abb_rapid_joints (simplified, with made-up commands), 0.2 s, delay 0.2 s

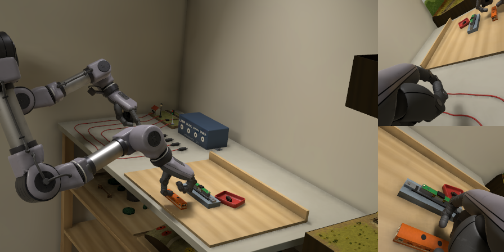R joints 4 27 105 11 -72 28, 506 -443 35, 4 -1 -100, 93 -35 4, 18, tips 15 24 108, 23 70 109, 5 43 74, -11 40 66, -27 38 59. L joints 37 -18 75 19 -85 -48, 623 12 81, 4 -11 -99, -52 85 -12, 0, tips 33 -78 95, 26 -110 121, 5 -40 64, -11 -37 59, -27 -36 54. Torso joints 743. Base. Camera -501 -1605 769, 63 71 -32, 77 -64 9
T_ROB_R: MoveAbsJ [3.9,27.5,104.7,11.0,-71.9,28.1], v10, fine, tool0;
T_ROB_R: g_MoveTo 17.5;
T_ROB_R: Set_thumb [15.4,23.9,107.8];
T_ROB_R: Set_index [23.0,69.5,109.3];
T_ROB_R: Set_middle [5.0,43.3,74.2];
T_ROB_R: Set_ring [-11.3,40.4,65.9];
T_ROB_R: Set_little [-27.1,37.7,59.2];
T_ROB_L: MoveAbsJ [37.0,-18.3,74.8,19.0,-85.0,-47.6], v10, fine, tool0;
T_ROB_L: g_MoveTo 0.0;
T_ROB_L: Set_thumb [32.9,-78.3,94.8];
T_ROB_L: Set_index [26.5,-110.4,121.5];
T_ROB_L: Set_middle [5.0,-39.9,64.3];
T_ROB_L: Set_ring [-11.2,-37.3,58.5];
T_ROB_L: Set_little [-26.8,-35.8,54.3];
Set_torso [743.4];
Set_base [0.0,0.0,0.0];

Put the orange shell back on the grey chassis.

T_ROB_R: MoveAbsJ [3.7,24.6,102.0,8.5,-69.1,27.0], v60, fine, tool0;
T_ROB_R: Set_thumb [15.4,23.7,107.9];
T_ROB_R: Set_index [22.5,69.6,109.3];
T_ROB_R: Set_middle [5.0,43.0,73.4];
T_ROB_R: Set_ring [-11.4,40.4,66.0];
T_ROB_R: Set_little [-27.1,37.9,59.4];
T_ROB_L: Set_thumb [32.6,-78.2,94.6];
T_ROB_L: Set_index [26.3,-109.5,121.1];
T_ROB_L: Set_middle [5.0,-39.6,64.9];
T_ROB_L: Set_ring [-11.3,-37.1,59.3];
T_ROB_L: Set_little [-26.7,-35.9,54.2];
